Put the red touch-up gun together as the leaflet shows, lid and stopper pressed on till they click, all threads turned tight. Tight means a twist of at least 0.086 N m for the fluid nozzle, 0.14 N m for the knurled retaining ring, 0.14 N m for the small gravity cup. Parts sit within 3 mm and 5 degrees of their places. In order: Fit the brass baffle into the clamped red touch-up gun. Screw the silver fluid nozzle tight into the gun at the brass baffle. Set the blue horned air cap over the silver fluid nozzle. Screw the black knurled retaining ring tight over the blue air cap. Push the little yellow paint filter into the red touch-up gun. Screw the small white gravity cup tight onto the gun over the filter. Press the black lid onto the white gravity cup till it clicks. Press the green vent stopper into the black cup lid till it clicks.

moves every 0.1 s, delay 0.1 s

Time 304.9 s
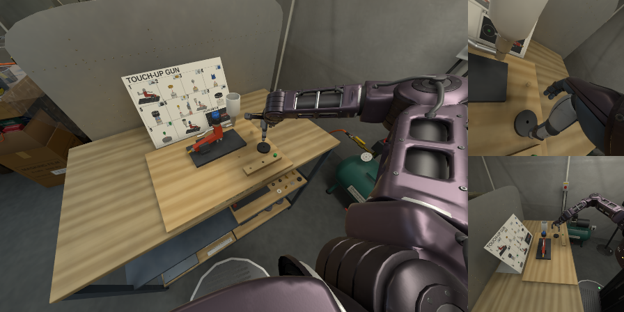C551 R533610365500600499513501599066t512500605i520578606m505578605r491534555l482533550e584543308

R502515498
hold
hold
hold
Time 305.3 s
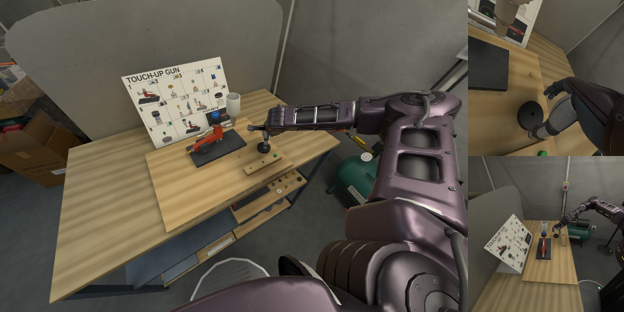C551 R534614365500600499514501599066t512500605i520578606m505578605r491534555l482533550e584545308

hold
hold
R499499500
hold
R500499500
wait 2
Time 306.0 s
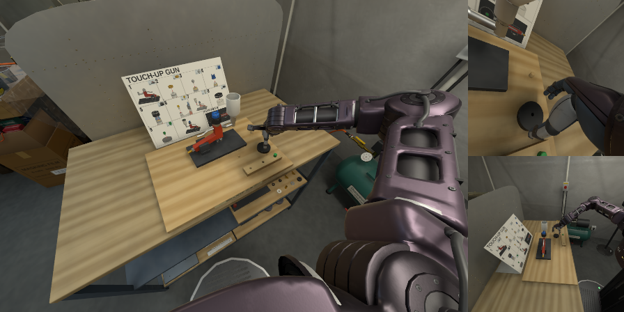C551 R534614366500600499514501599066t512500605i520578606m505578605r491534555l482533550e584545308

hold
R499508499
R499516499
R499519499
